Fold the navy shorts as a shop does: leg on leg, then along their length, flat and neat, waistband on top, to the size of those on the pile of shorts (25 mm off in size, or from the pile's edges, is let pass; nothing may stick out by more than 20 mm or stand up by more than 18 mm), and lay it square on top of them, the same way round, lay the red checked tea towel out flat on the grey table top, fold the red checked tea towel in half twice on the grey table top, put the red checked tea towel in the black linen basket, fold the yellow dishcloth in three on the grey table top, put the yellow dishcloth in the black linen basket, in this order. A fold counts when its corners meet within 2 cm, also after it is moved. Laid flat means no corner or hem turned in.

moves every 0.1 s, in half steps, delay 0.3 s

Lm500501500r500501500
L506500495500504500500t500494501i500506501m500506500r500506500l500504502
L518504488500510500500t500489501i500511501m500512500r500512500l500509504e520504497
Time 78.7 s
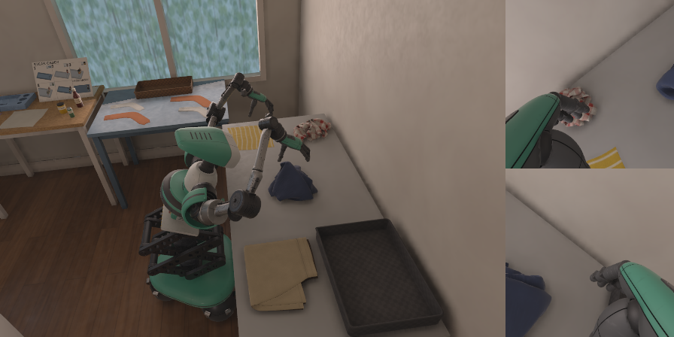C538 R532726548500600500599500513096t515488623i521606624m504606625r487607622l472604602e480727480 L497728652500600499401500488096t515512623i521394624m504394625r487393622l472396602e432742690

L533508477500518500500t500488501i500512501m500512500r500512500e529506494
L547514467500526500500t500487500i500512500m500512500r500512500
L552518461500532500500t500488500i500511500m500512500r500512500l501506503
L553518459500532500500t500488500i500511500m500512500r500512500l501510503
L552520458500532500500t500495500i500501500m500501500r500506500l501510502
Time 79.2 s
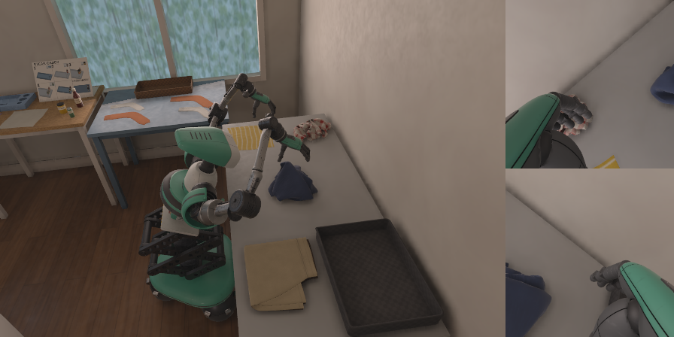C538 R532727548500600500599500513096t515488623i521606624m504606625r487607622l472604602e480727480 L504730648500600499400500500075t515498624i521409626m504408625r488408622l472404606e437743688

L553524456500532500500t500486499i500506500m500503500r500504500l500509501
L554526458500532497500t500497500i500504500m500503500r500502500l500503500
L552526458500532497500t500493499i500506499l500502500
R498498499 L550528457500532500500t501483497i500511498m500508499l500501500e532502483
L551528455500532500500t500503500i500499500m500501500
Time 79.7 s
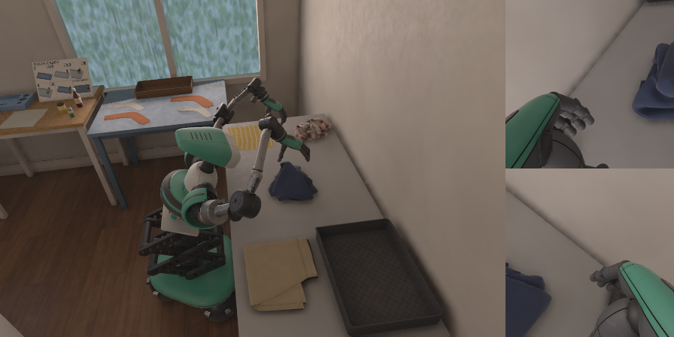C538 R532726548500600500599500513096t515488623i521606624m504606625r487607622l472604602e480727480 L517735638499600500404499527050t515483624i521419626m504417625r488419622l473417609e445743685

L549528454498530499500
L549532454500530500500i500494501
L551532455500532500500
L549534454500532500500
L549536451498532499500
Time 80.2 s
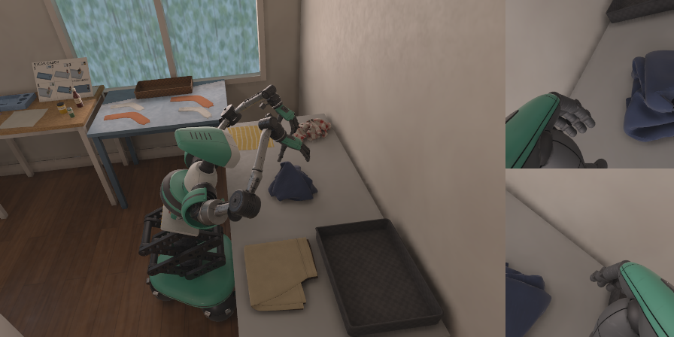C538 R532726548500600500599500513096t515488623i521606624m504606625r487607622l472604602e480727480 L531742626500600500416500554047t515483624i521421625m504421625r488420622l473418609e455744680

L547538450500532497500
L547542450501532498500
L547544450500530500500e541510453
L546546449500530500500
L546548449498532499500
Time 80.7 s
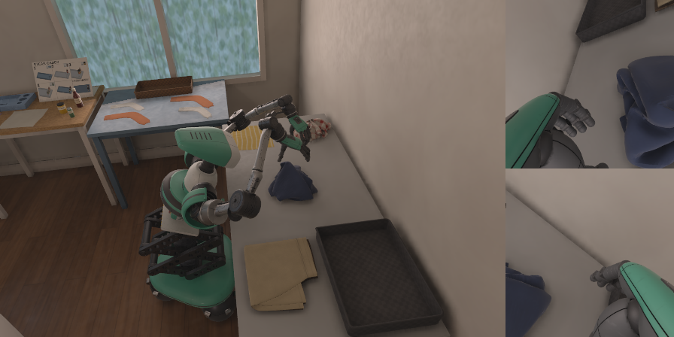C538 R532726548500600500599500513096t515488623i521606624m504606625r487607622l472604602e480727480 L546753613500600500438500578050t515485624i521421625m504421625r488420622l473418609e470748668

L540542454498528499500
L530534465500520500500
L518520478501512498500
hold
hold
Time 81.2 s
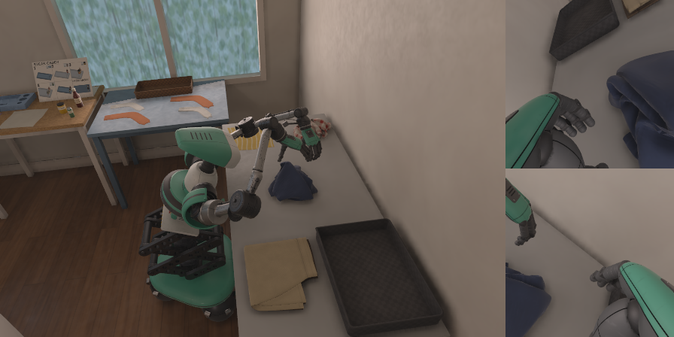C538 R532726548500600500599500513096t515488623i521606624m504606625r487607622l472604602e480727480 L556764601499600499458500591050t515485624i521421625m504421625r488420622l473418609e479750656

L499498502500500500500
hold
hold
L493518495500498500500
L485548490500496500500
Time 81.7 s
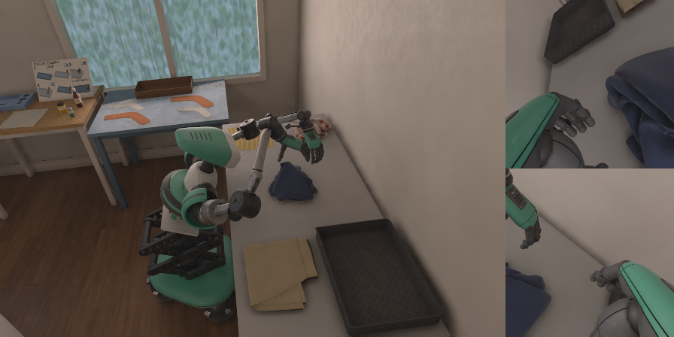C538 R532726548500600500599500513096t515488623i521606624m504606625r487607622l472604602e480727480 L558766599500600500462500592050t515485624i521421625m504421625r488420622l473418609e481751652

L479572485500494500500e486536544
L479576485500494500500e482534543
L484554488498496499500
L492526494
hold
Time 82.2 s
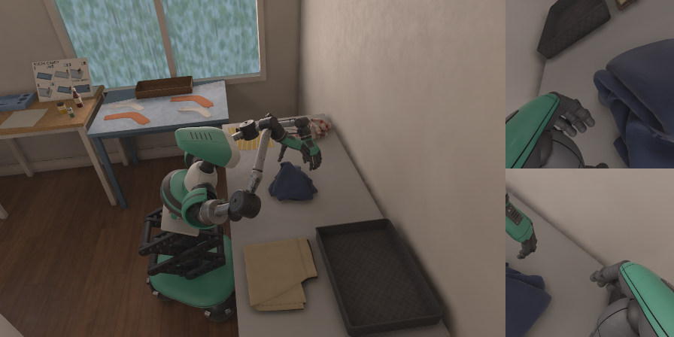C538 R532726548500600500599500513096t515488623i521606624m504606625r487607622l472604602e479727480 L555779597500600500458500591050t515485624i521421625m504421625r488420622l473418609e479758659

hold
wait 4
L499496502
hold
hold
L498500499
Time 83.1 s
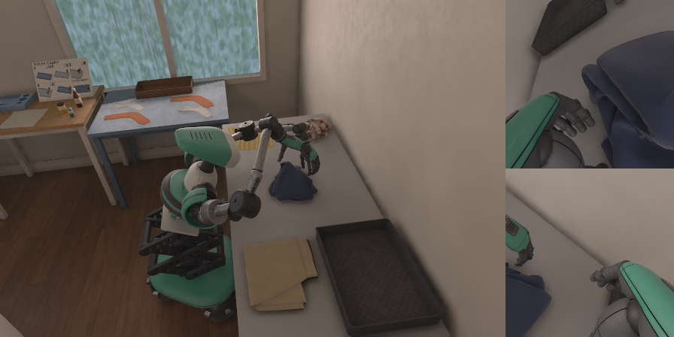C538 R532726548500600500599500513096t515488623i521606624m504606625r487607622l472604602e480727480 L554782596500600500458500591050t515485624i521421625m504421625r488420622l473418609e478759661

hold
L500504500
L500508500
L498510499
L497510500
L497510500
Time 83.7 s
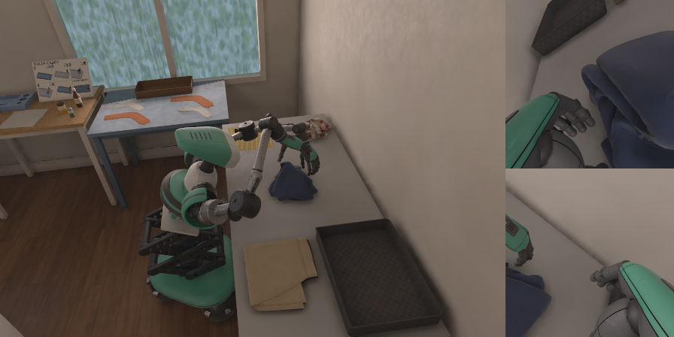C538 R532726548500600500599500513096t515488623i521606624m504606625r487607622l472604602e480727480 L554783596500600500458501591050t515485624i521421625m504421625r488420622l473418609e478759661

L497512500
L498512499502500501500
L500512500
L500510500
L497510500
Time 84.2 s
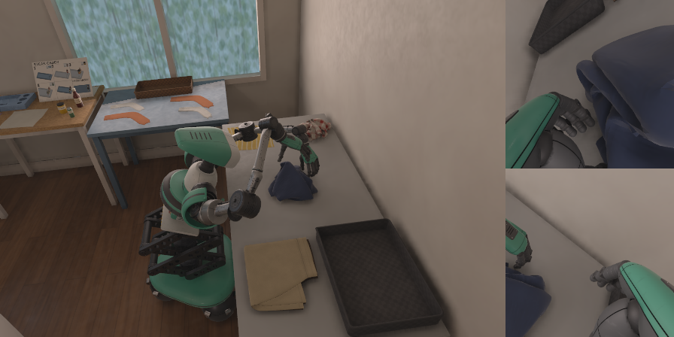C538 R532726548500600500599500513096t515488623i521606624m504606625r487607622l472604602e480727480 L553786596500600500458500591050t515485624i521421625m504421625r488420622l473418609e478761662

L497510500
L498510499
L498510499
L498512499
L498512499
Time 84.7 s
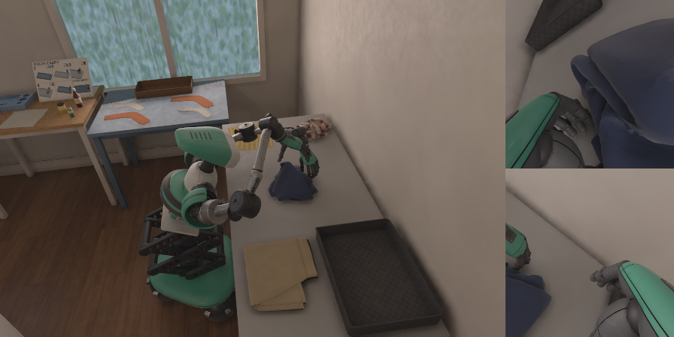C538 R532726548500600500599500513096t515488623i521606624m504606625r487607622l472604602e480727480 L553789596500600500458500591050t515486624i521421625m504421625r488420622l473418609e478762662

L500512500
L500498500
hold
hold
Lt500500501
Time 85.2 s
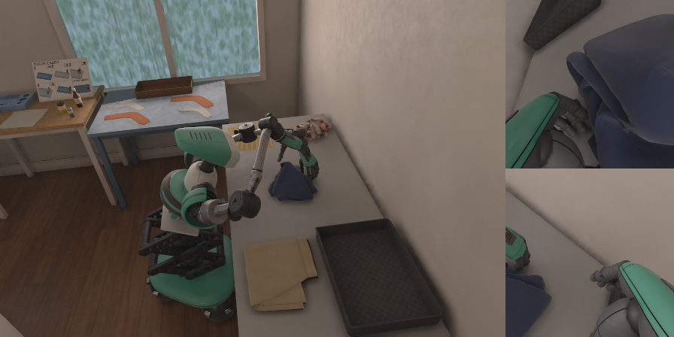C538 R531726548500600500599500513096t515488623i521606624m504606625r487607622l472604602e479727480 L553791596500600500458500591050t515486624i521421625m504421625r488420622l473418609e478764663

hold
hold
hold
L499502502t500498500i500501500m500501500r500505500l500505500
Lt500490498i500505499m500503499r500506500l500506500
L500504500t500497499i500501500m500501500r500504500l500503500
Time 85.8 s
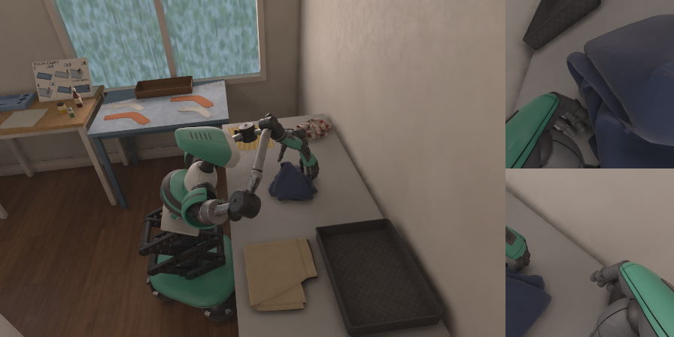C538 R532726548500600500599500513096t515488623i521606624m504606625r487607622l472604602e479727480 L553791596500600500458500591050t515486625i521420625m504420625r488420622l473418609e478764662

Lt501490499i500506500m500503500r500504500l500503500
L500504500t501485497i500508499m500505499r500504500l500503500
Lt502478495i500512498m500508499l500504500
Lt501482495i500512498m500508499r500504500l500505500
Lt501488497i500510499m500507500r500505500l500505500
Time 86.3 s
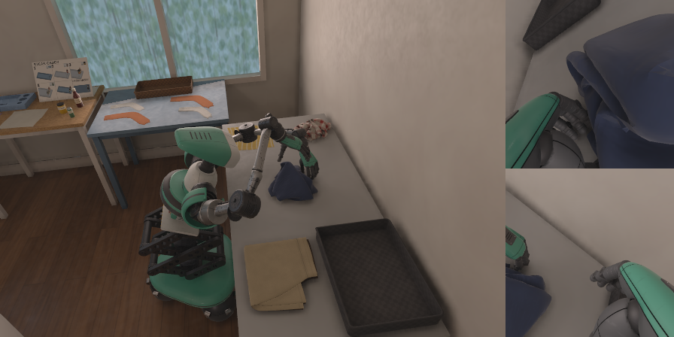C538 R531726548500600500599500513096t515488623i521606624m504606625r487607622l472604602e480727480 L553791596500600500458500591038t515478624i521425625m504423625r488426622l473424609e478764663

L500504500t500499501i500505500r500506500l500506500
Lt499505502i500501500r500506500l500506500
L499504502t499507503i500499501m500502501r500505500l500505500
L499506502t499507503m500501501r500504500l500504500
Lt499507503i500498501
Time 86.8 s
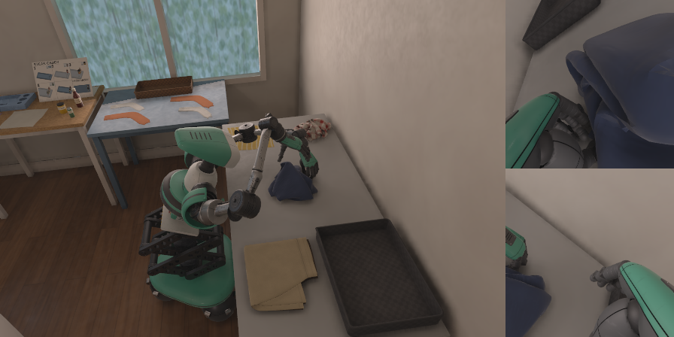C538 R532726548500600500599500513096t515488623i521606624m504606625r487607622l472604602e480727480 L553792596500600500458500591007t517458620i521438624m504434624r488434622l472432609e478764663

Lr500502500l500502500
Lt500506502r500501500
L500506503t500509502i500497501m500498500r500497500l500497500
Lt500512502i500495501m500496500r500492500l500492500
Lt499512502i500494501r500492500l500491500
L500506500t499512502i500494501r500494500
L500506500t500511502
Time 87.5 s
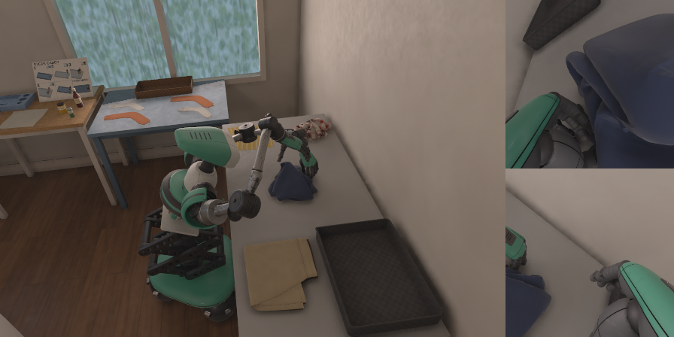C538 R531726548500600500599500513096t515488623i521606624m504606625r487607622l472604602e480727480 L553791596500600500458500591014t516465622i521436625m504434625r488437622l472436609e478764663

Lt500504501i500501500m500502500r500502500l500502500
Lt500503501i500502500
L500506503t500498501i500505500m500504501r500505500l500505500
Lt501495499i500504499m500501500r500505500l500505500
L500506500t502484496i500509498m500503499r500505500l500505500
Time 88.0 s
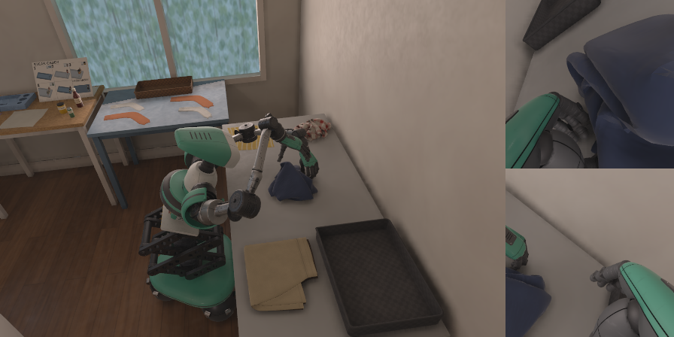C538 R531726547500600500599500513096t515488623i521606624m504606625r487607622l472604602e480727480 L553791596500600500458500591027t515473624i521431626m504432625r488431622l472428609e478764662

L500506500t500499500i500501500m500501500r500500499l501500500
Lt500501500m500501500r500503500l500503500
Lt501493498i500504499m500504499r500504500l500504500
Lt502481493i499512496m500507498
Lt502478491i499513495m500507497
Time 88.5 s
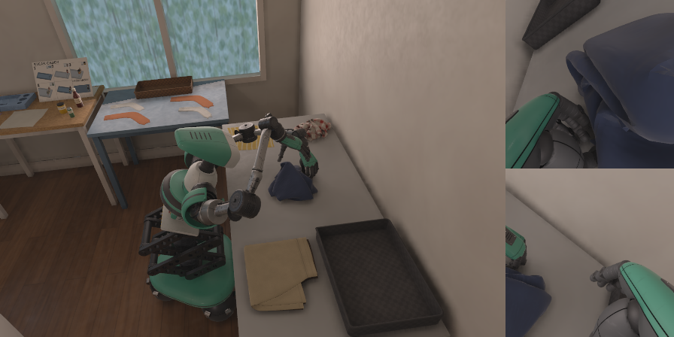C538 R532726548500600500599500513096t515488623i521606624m504606625r487607622l472604602e480727480 L553791596500600501458499591011t516464622i521439624m504436625r488437621l472435609e478764662

L500504500t501486494i500509497m500505498r500502500l500502500
Lt501491497i500508498m500502500r500502500l500503500
Lt501495499i500506499m500501501r500502500
Lt500498500i500505499r500502500l500502500
L500506500t500496499i500506498m500502500r500503500l500502500
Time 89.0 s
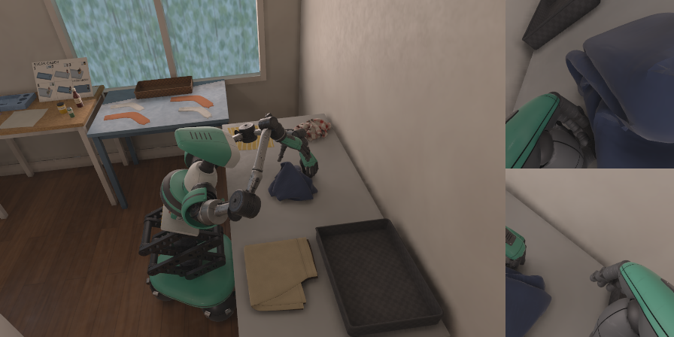C538 R532726548500600500599500513096t515488623i521606624m504606625r487607622l472604602e480727480 L553792596500600500458500591000t516456620i520442624m504442623r488441622l472439609e478764663

Lt500496499
Lt501489496i499509497m500504499
Lt502483492i499513495m500505498l501501500
Lt502482492m500505498
L500506500i499514495m501505498r500501500l500501500
Lt502482492i499515495m501505498l500501500
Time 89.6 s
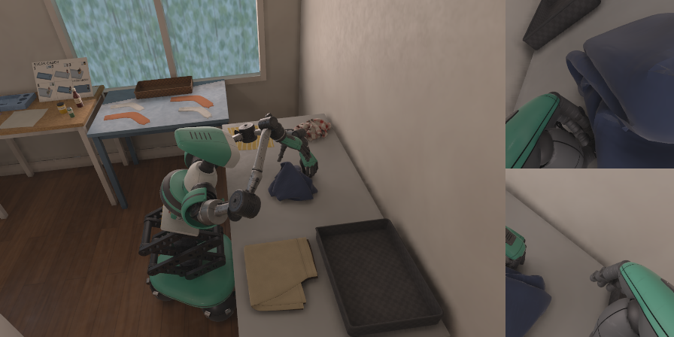C538 R531726548500600500599500513096t515488623i521606624m504606625r487607622l472604602e480727480 L553791596500600500458500591000t516456621i521443624m504443624r488446622l472443609e478764663

Lt502482491r500502500l500502500
L500506500t502481491i499516494m500506498
Lt502480491
L500506500i499516494r500501500l500501500
Lm501506497r500501500l500501500
Lt502480490i499517493
L500506500t502480490r500501500l500501500
hold
L500498500
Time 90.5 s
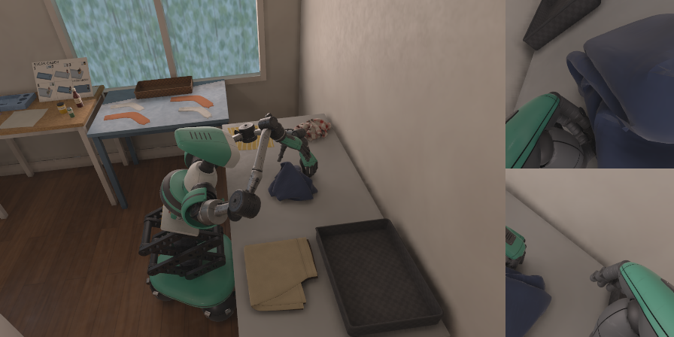C538 R531726548500600500599500513096t515488623i521606624m504606625r487607622l472604602e480727480 L553791596500600500458500591000t517455621i522442625m505449622r488448622l472446609e478764663

L504484501
L507462500500498500500
L504442501
L503432502501498498500i497518493
L502428501501496498500
L500430503500496500500e502460484
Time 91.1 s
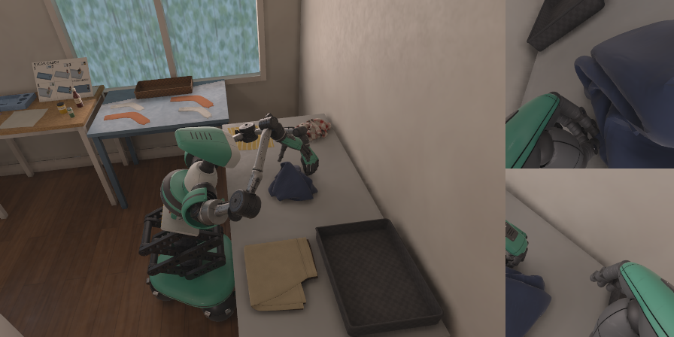C538 R532726548500600500599500513096t515488623i521606624m504606625r487607622l472604602e480727480 L554784596500600500457500590000t517454621i523442625m505450622r488449622l472447609e479761661

L499430504500496500500r500501500l500501500
L498428503500496500500
L497430505500494500500
L497430505
L497428508500496500500
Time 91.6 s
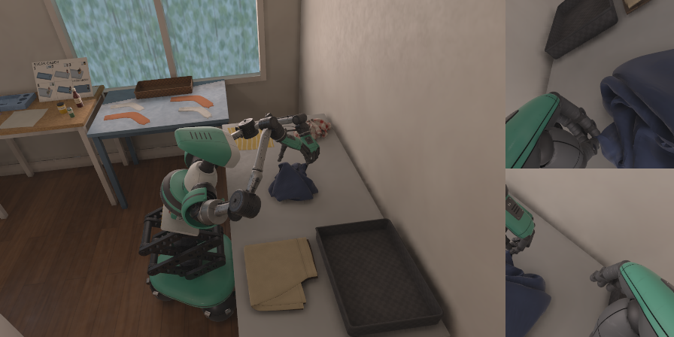C538 R532726548500600500599500513096t515488623i521606624m504606625r487607622l472604602e479726480 L554766597500600500454500589000t516454621i522442626m505450622r488450622l472448609e479752656

L495430507500496500500
L494430508500494500500
L493430510e490456473
L492430511500496500500
L490430510500496500500
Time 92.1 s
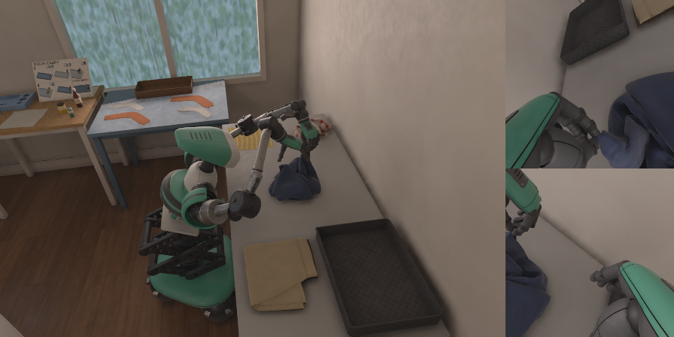C538 R532726548500600500599500513096t515488623i521606624m504606625r487607622l472604602e479726480 L553749598500600500451500587000t516454621i522442626m505450622r488450622l472448609e479744651

L489430509501494498500
L489438509
L490450507500498500500
L494470505500498500500
L498486503
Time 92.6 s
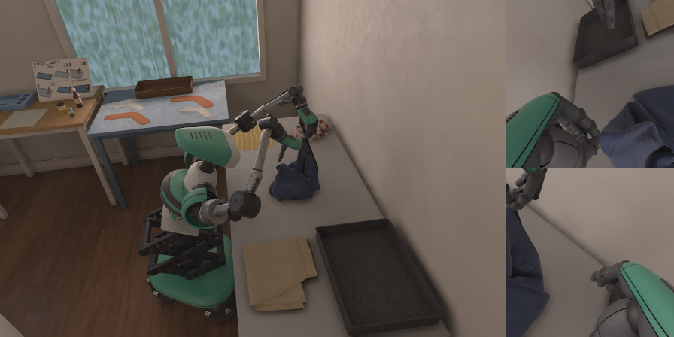C538 R532726548500600500599500513096t515488623i521606624m504606625r487607622l472604602e480727480 L551731601500600500447500585000t516454621i522442626m505450622r488450622l472448609e477733642

hold
hold
L498500499
hold
hold
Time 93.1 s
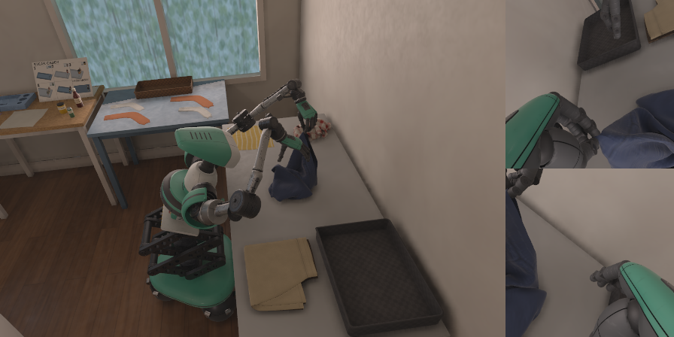C538 R532726548500600500599500513096t515488623i521606624m504606625r487607622l472604602e480727480 L550726602500600500446500584000t516454621i522442626m505450622r488450622l472448609e476728636

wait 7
L497498500
L491502509499498502500
L485510518499494502500
L474520530500492500500
L465528536500488500500
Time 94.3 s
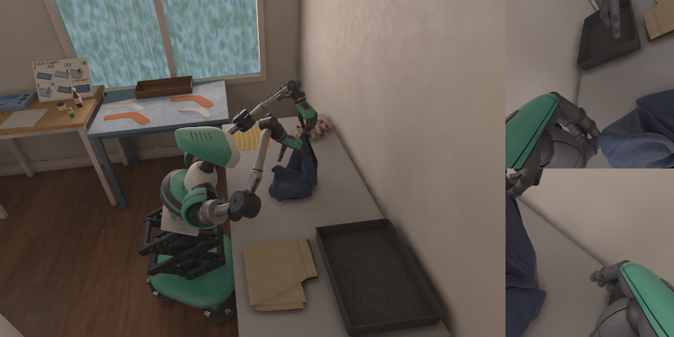C538 R532726548500600500599500513096t515488623i521606624m504606625r487607622l472604602e480727480 L550726602500600500446500584000t516454621i522442626m505450622r488450622l472448609e476728637

L461530538499488502500e471528590
L460532536499488502500e469526579
L460534533499486502500
L461538531500486500500
L462540530500486500500
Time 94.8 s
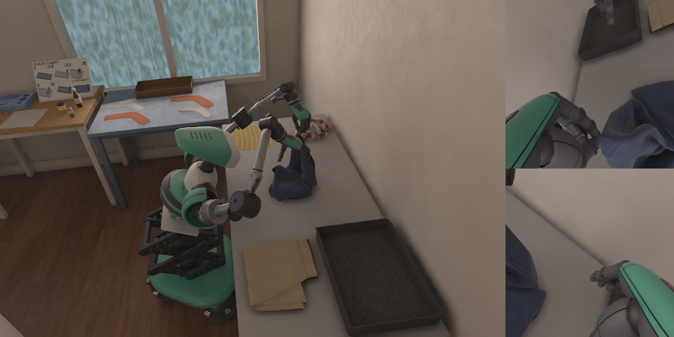C538 R532726548500600500599500513096t515488623i521606624m504606625r487607622l472604602e480727480 L543731610500600500439500579000t516454621i522442626m505450622r488450622l472448609e472735657

L464540526499486502500
L471532521499488502500
L481524513500492500500
L490512507
hold
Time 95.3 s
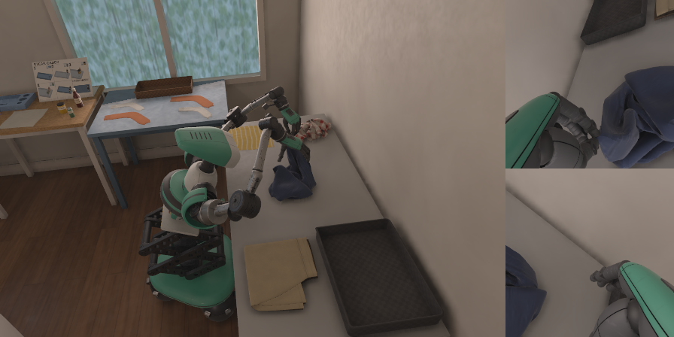C538 R532726548500600500599500513096t515488623i521606624m504606625r487607622l472604602e480727480 L533742618500600500429500571000t516454621i522442626m505450622r488450622l472448609e462744674

hold
hold
hold
R499500504502500501500
R499504512508500503500
R498508520515498506500e501504496
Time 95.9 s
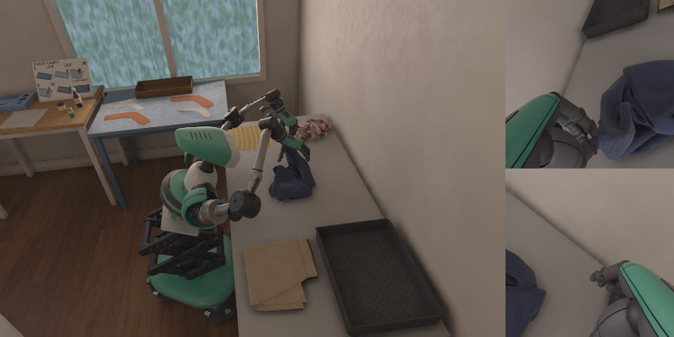C538 R532726548500600500599500513096t515488623i521606624m504606625r487607622l472604602e479727480 L530745620500600500427500568000t516454621i522442626m505450622r488450622l472448609e459746678

R496510529523498509500e500506493
R493512537528498512500e500506493
R492512546535500517500e503510492
R489510554543500523500e503512492
R485504560551502529500e502514490
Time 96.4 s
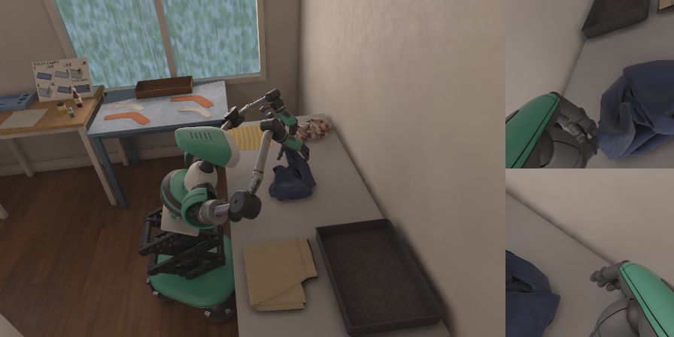C538 R531728553494599513599504515096t515488623i521606624m504606625r487607622l472604602e480727479 L530745620500600500427500568000t516454621i522442626m505450622r488450622l472448609e459746678

R484498564556506535500e502516487
R481486565562508544500e504514488
R481474565566512552500e503520485
R487460560572516561500e503520485
R497448549575520570500e502520484
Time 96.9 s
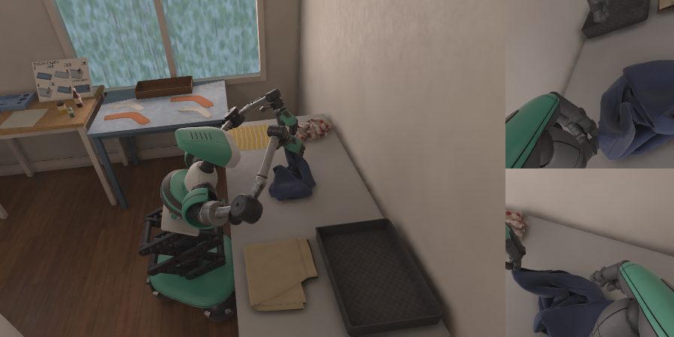C538 R526729570471580553596523518096t515488623i521606624m504606625r487607622l472604602e481730477 L530745620500600500427500568000t516454621i522442626m505450622r488450622l472448609e460746678

R512434535578524580500e501524481
R531424519580528588500e503526482
R556422498582530599500e501526481 L498498499
R579428475583530608500e501528481
R607444453583532615500e499530480
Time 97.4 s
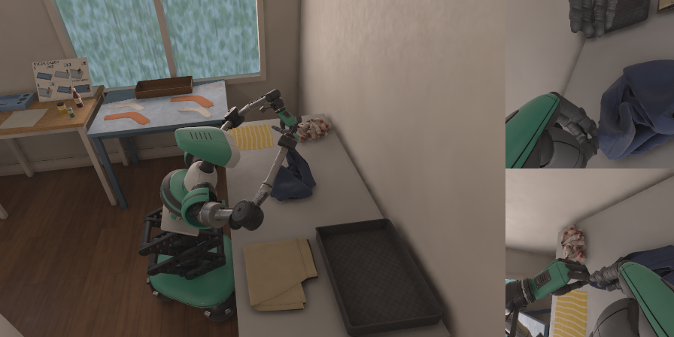C538 R525713585457504590572562531096t515488623i521606624m504606625r487607622l472604602e482735474 L530745620500600500427500568000t516454621i522442626m505450622r488450622l472448609e459746678

R625466434585532619500e498526482
R631488426583532615500e496518485
R617502435576534600500
R587506461561536577500
R549502496542536552500
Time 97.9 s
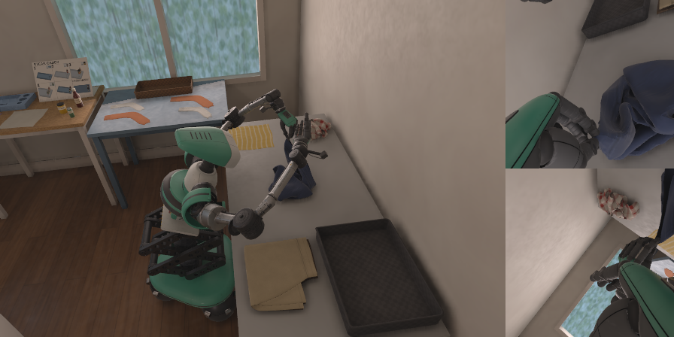C538 R554696574525427563512567573096t515488623i521606624m504606625r487607622l472604602e482742469 L530745620500600500427500568000t516454621i522442626m505450622r488450622l472448609e459746678

R517494522523534536500e517482532
R502498531511534532500e519484535
R507514522508534540500e518480540
R522532501517534556500e518484540
R535552481530534572500e517484542
